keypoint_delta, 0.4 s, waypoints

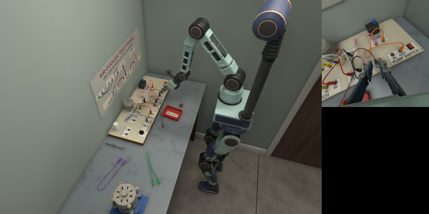R -10 1148 1283, -53 79 31, 52 0 86, 22. Base. Camera 1245, -1 72 69, 100 2 0

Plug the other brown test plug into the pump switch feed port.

R521437505522514507529513502 B500500500
